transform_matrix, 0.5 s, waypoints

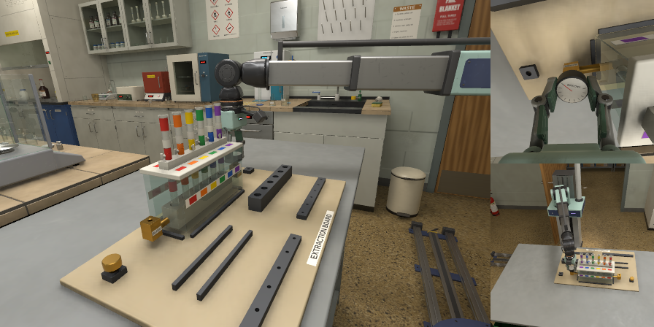R 828 248 965, -1 0 -100, 11 99 0, 41. Base. Camera 457 888 1193, 44 -84 -32, -89 -45 -3
matrix: -0.994 0.108 -0.005 0.828 0.108 0.994 0.001 0.248 0.006 0.001 -1.000 0.965; gripper: 0.041
base: 0.000 0.000 0.000

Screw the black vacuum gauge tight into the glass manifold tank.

matrix: -0.476 0.879 -0.002 0.827 0.879 0.476 0.005 0.248 0.005 0.001 -1.000 0.965; gripper: 0.032
